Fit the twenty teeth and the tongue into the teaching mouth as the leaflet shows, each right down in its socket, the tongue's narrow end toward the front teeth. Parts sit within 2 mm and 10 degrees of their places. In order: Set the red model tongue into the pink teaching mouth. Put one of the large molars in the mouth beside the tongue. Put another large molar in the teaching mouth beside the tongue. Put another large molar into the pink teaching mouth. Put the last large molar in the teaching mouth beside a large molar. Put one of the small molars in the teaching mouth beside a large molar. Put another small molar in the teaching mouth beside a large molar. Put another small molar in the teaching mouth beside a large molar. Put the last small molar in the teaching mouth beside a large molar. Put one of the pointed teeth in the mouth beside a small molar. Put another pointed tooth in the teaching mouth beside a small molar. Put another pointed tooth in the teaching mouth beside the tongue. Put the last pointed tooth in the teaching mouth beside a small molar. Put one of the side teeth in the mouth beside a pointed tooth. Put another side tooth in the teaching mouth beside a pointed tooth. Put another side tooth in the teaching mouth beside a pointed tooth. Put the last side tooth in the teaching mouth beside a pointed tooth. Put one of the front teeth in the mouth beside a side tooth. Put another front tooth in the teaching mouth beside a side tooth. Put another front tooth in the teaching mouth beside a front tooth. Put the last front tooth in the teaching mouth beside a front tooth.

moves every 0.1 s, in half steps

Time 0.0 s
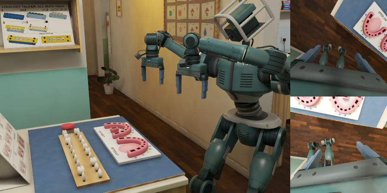C515 R507585630500600500428500570110e523534704 L544581542500600500429500570110e614544523

hold
R500496500 L500496500
R500486500e500486500 L500486500e500486500
R500470500e500470500 L500470500e500470500
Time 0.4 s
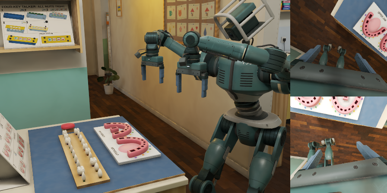C515 R507583630500600500428500570110e523533703 L544578542500600500429500570110e614543523

R500458500e500458500 L500456500e500458500
R500448500e502454500 L500448500e500452502
R500450500e502454500 L500450500e500454502
R500456500e500458500 L500458500e500458500
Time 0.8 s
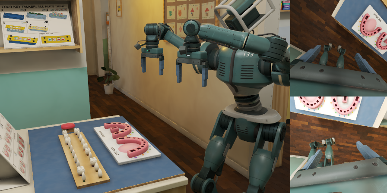C515 R507572630500600500428500570110e524523703 L544567542500600500429500570110e614533523

R500458500e500458500 L500458500e500458500
R500458500e500458500 L500458500e500458500
R500460500e500458500 L500460502e500460500
R500460500e500458500 L500462500e500460500
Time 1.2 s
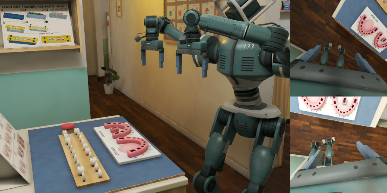C515 R507563630500600500428500570110e524514703 L544559542500600500429500570110e614524523

R500462500e500460500 L500462500e500460500
R500460500e500460500 L500460500e500460500
R500462500e498462500 L500462500e500462500
R500470500e498464500 L500470500e500466496
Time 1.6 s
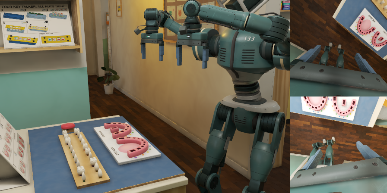C515 R507556630500600500428500570110e524505703 L544551542500600500429500570110e614516523

R500486500e498478500 L500486500e502478496
hold
hold
hold
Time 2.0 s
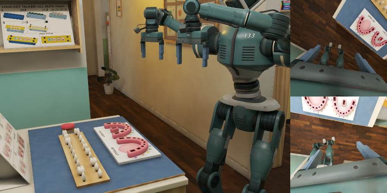C515 R507554630500600500428500570110e523503704 L544550542500600500429500570110e614513523

hold
hold
B501499497
B503498491
B507496482
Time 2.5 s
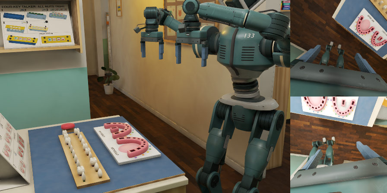C515 R507554631500600500429500570110e523503705 L543549543500600500429500571110e612513523

B510494473
B513492464
B516490456
B519488449
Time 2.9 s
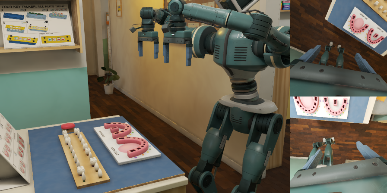C515 R501554642500600500437500577110e526503714 L528549551500600500437500578110e595513524

B521487443
B523485437
B524484432
B526483427
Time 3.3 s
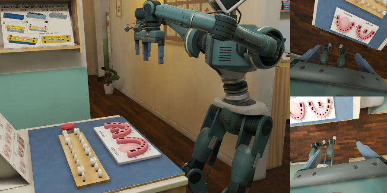C515 R494554664500600500452500588110e532503729 L504549569500600500453500588110e564513529

B527482423
B529481420
B529480419
B529480418
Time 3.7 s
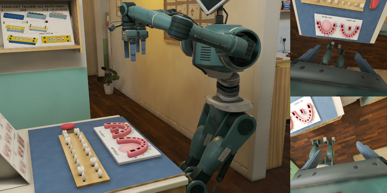C515 R492554692500600500474500597110e543503747 L478549598500600500475500597110e528513545

B529480418
B529480419
B528481421
B527482424
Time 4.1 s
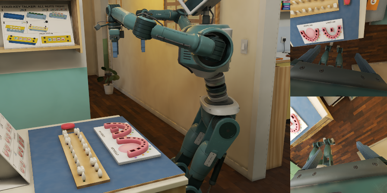C515 R496554721500600500499500600110e560503762 L460549633500600500499500600110e495513570

B526483427
B524484432
B522485438
B520487444
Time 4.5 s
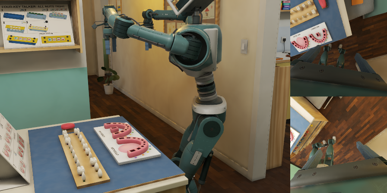C515 R504554742500600500517500599110e576503771 L452549662500600499518501598110e473513596

B518489451
B515491458
B512493466
B509494475
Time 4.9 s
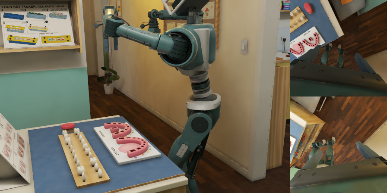C515 R513554756500600500531500595110e587503774 L450549685500600499532501595110e462513615

B507496484
B503498492
hold
hold
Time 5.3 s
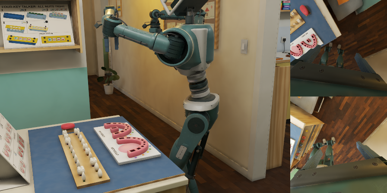C515 R516554761500600500535500594110e589503775 L450549692500600500536501593110e460513620

hold
hold
hold
R500506500 L500506500
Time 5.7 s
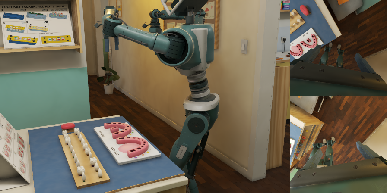C515 R516554760500600500535500594110e589503775 L450549691500600500536500593110e460513619

R500516500e500516500 L500516500e500516500
R500522500e500524500 L500522500e500524500
R500516500e500520498 L500516500e502518500
hold
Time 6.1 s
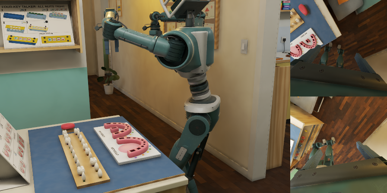C515 R516558760500600500535500594110e589506775 L450553691500600500536500593110e460516619

hold
hold
hold
hold
L492504500502498500500
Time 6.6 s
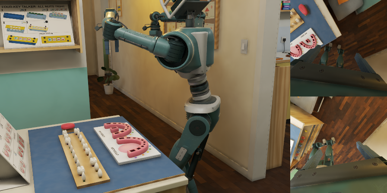C515 R516558760500600500535500594110e589506775 L450553691500600500536500593110e460516619

L472516500506492498500
L440536497510484494500e484540488
L406560489514476492500e478562482
L378586474516468492500e478572470
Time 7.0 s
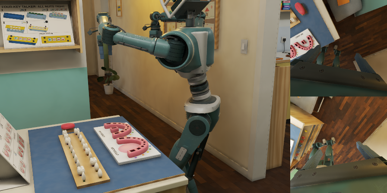C515 R516558760500600500535500594110e589506775 L441558691502600505528494596110e457524617

L359614450516462494500e479582458
L351642420510456496500e485596452
L356666388504454498500e489598450
L372678360496454500500e499594446
